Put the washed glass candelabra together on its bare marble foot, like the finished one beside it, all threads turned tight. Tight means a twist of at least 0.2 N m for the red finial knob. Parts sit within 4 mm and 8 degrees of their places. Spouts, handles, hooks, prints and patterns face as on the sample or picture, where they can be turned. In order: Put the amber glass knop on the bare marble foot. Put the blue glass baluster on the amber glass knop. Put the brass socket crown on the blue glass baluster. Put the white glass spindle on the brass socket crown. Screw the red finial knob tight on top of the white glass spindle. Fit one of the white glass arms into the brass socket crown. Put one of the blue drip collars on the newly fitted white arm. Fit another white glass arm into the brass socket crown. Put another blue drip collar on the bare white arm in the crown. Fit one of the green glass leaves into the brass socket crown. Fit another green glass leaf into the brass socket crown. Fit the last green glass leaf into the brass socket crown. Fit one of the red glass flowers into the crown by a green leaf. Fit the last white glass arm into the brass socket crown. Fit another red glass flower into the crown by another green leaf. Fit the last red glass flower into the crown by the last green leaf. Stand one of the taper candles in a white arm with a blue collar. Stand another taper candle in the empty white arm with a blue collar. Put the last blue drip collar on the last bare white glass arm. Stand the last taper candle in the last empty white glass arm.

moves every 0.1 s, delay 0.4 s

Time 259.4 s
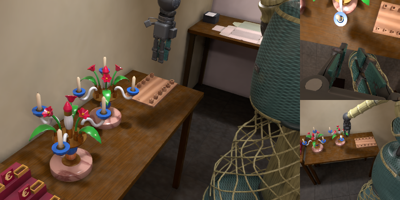C532 R519630548495600501556502583024e603500599

hold
hold
hold
hold
hold
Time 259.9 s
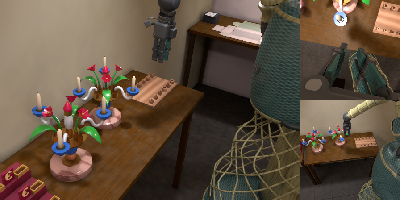C532 R519630548495600501556502583024e603500599

done
